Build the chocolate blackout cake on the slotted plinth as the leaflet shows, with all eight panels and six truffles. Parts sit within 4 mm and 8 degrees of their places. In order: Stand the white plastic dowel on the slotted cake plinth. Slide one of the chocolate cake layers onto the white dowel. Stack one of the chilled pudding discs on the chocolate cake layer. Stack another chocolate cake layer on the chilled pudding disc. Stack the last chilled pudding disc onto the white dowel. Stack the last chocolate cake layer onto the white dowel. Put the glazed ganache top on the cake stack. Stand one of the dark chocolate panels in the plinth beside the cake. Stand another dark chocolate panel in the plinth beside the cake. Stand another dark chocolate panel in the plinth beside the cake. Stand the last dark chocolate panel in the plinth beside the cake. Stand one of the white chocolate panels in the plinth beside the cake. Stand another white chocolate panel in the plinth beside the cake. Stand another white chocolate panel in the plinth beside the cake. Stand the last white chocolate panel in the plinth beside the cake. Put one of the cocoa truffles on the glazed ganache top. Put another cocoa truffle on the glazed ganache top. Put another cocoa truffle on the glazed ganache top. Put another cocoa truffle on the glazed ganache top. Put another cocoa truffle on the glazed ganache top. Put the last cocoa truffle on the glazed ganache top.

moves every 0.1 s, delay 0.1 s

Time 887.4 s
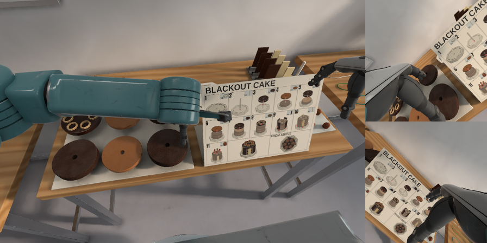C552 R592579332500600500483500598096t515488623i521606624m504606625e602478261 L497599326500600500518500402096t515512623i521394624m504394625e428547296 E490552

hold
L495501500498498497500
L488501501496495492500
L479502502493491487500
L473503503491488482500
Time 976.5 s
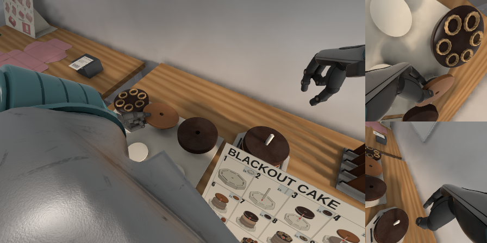C552 R573572327500600500495500600016t515525625i515569625m507543575e594540235 L466630359587507548506400504000t515461624i515437625m507456565e411590265 E552552

L499479500504500493500
L499481500504500493500
L500488500
L500495500
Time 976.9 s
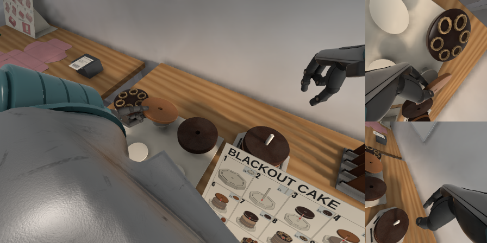C552 R573572327500600500495500600016t515525625i515569625m507543575e594540235 L465621359587497548497400499000t516461624i515436625m507455563e411590263 E552552

hold
hold
L510493498500503499500
L521484496500508499500
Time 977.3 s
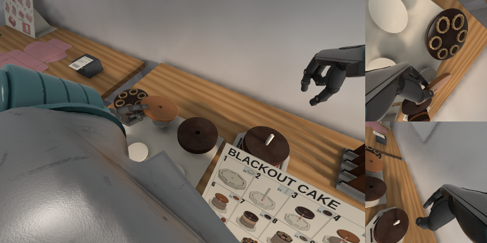C552 R573572327500600500495500600016t515525625i515569625m507543575e594540235 L466621359588496548497400498000t516461624i515436625m507455563e411590264 E552552

L532476495501512499500
L539472494501515499500
L544471493500516499500
L546473492500517499500
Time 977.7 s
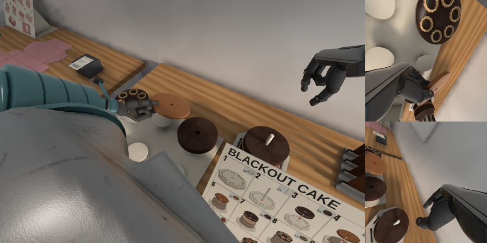C552 R573572327500600500495500600016t515525625i515569625m507543575e594540235 L480611356595495531496400499000t516461624i515436625m507455563e408589274 E552552

L548478492501518498500
L550483491501518498500
L552488491500517499500
L553492491500517499500
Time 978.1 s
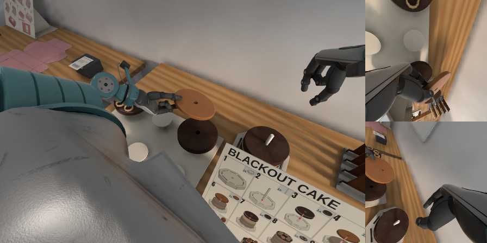C552 R573572327500600500495500600016t515525625i515569625m507543575e594540235 L501602351600494506494400500000t516461624i515436625m507455563e411590292 E552552

L553497491500517499500
L553499491500516499500
L553500491500516499500
L554500491500516499500
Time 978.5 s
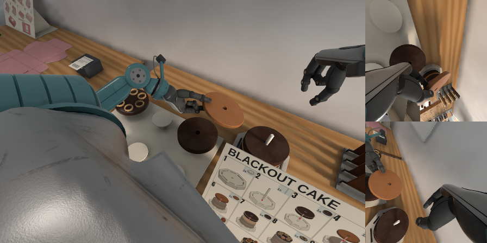C552 R573572327500600500495500600016t515525625i515569625m507543575e594540235 L524601347598493482493400501000t516461624i515436625m507455563e422592311 E552552

L555499491500516499500
L554499491500516499500
L549500491500515499500
L543503492500513499500
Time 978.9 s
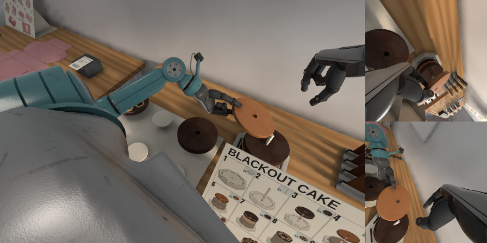C552 R573572327500600500495500600016t515525625i515569625m507543575e594540235 L546601342591493459493400503000t516461624i515436625m507455563e442593325 E552552

L533509493500509499500
L523514494500505500500
L513519495500502500500
L508519496
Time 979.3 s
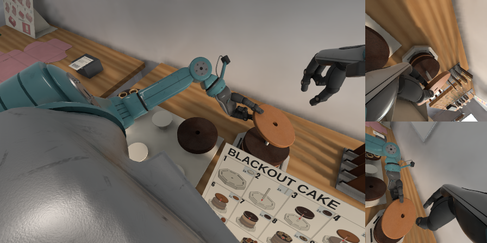C552 R573572327500600500495500600016t515525625i515569625m507543575e594540235 L558606339585493449494400504000t516461624i515436625m507455563e454595327 E552552

L504513497t499492497
hold
hold
hold
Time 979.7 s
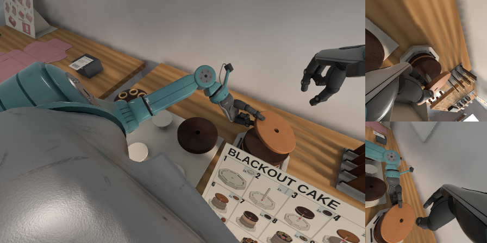C552 R573572327500600500495500600016t515525625i515569625m507543575e594540235 L560610338585492448493400504000t515460624i515436625m507455563e455596326 E552552

L500503499499500499500
L500507499
L500508499499500498500
L500508499499500498500
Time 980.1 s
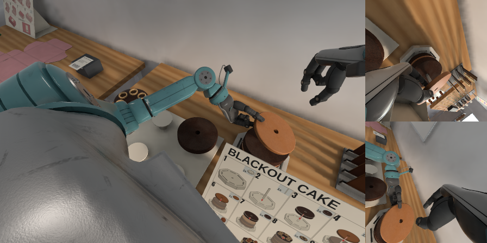C552 R573572327500600500495500600016t515525625i515569625m507543575e594540235 L560612338585492448493400504000t515460624i515436625m507455563e455597324 E552552

L499509500498500497500
L499509500497500496500
L498511501497500495500
L497513500497500495500
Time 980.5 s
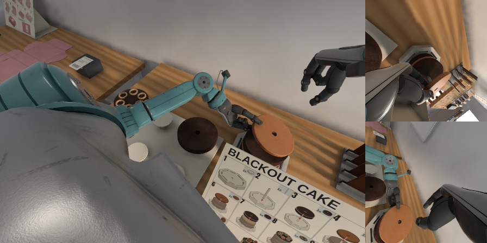C552 R573572327500600500495500600016t515525625i515569625m507543575e594540235 L559616338585486449488401507000t515460624i515436625m507455563e455599322 E552552

L496512500499500498500
L498509500502500503500
L499506500504500507500
L500503500506500510500
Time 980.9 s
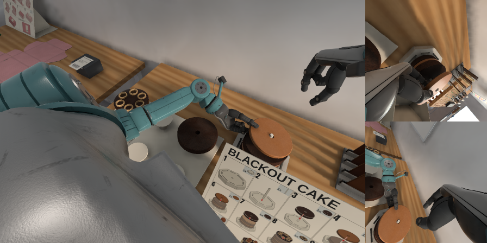C552 R573572327500600500495500600016t515525625i515569625m507543575e594540235 L558621338585487449489401507000t515460624i515436625m507455563e455599322 E552552

L500501500507500511500
L501501500506500511500
L501502500506500511500
L501501499507500510500
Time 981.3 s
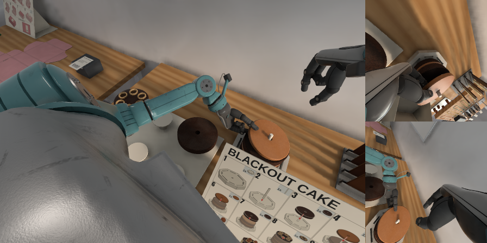C552 R573572327500600500495500600016t515525625i515569625m507543575e594540235 L559622338585505448504400498000t514459623i515436625m507455563e455596326 E552552

L501501498506500509500
L501501499504500508500
L501501500503500505500t502495498
hold
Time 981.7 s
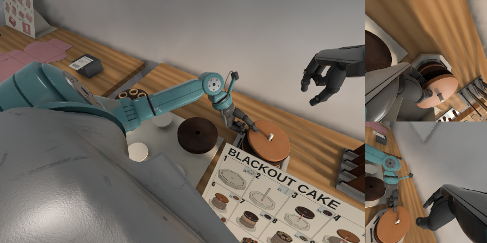C552 R573572327500600500495500600016t515525625i515569625m507543575e594540235 L559623338584519449517402490000t514458623i515436625m507455563e457594328 E552552

hold
hold
L500499499
L500499498
L499500498
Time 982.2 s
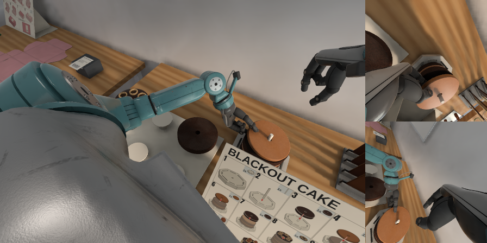C552 R573572327500600500495500600016t515525625i515569625m507543575e594540235 L559623337584520449518402490000t515458623i515436625m507455563e457594328 E552552

L499500498
hold
hold
hold
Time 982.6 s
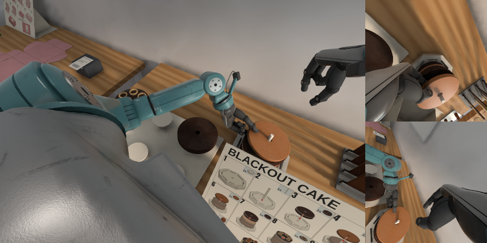C552 R573572327500600500495500600016t515525625i515569625m507543575e594540235 L559623337584520450518402490000t515458623i515436625m507455563e457594328 E552552

L501500499502500504500t501498499i501504499
L502499499504500508500t499500500i500501500
L503499498506500511500t500501500i500499500
L504499498508500512500t500502500i500498500
